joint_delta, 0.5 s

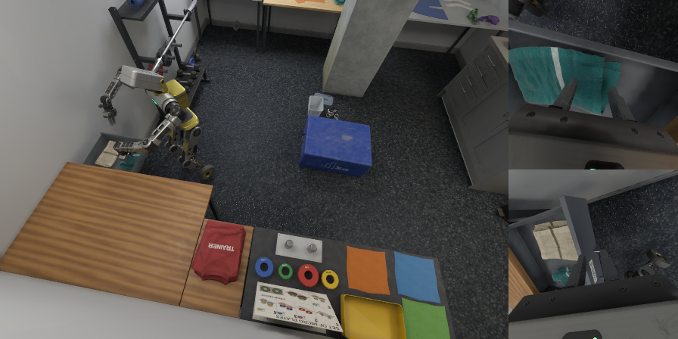R joints 49 78 -65 107 -101 56 -99, 439 -352 851, 33 19 -93, -72 -58 -38, 26. L joints 73 9 -97 62 -99 70 2, 509 20 769, 1 -8 -100, 79 61 -4, 56. Torso joints 399. Base. Camera 424 1405 2361, -34 -34 -87, -74 68 2

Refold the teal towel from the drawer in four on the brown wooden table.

L465473498400502466430500 B500500500
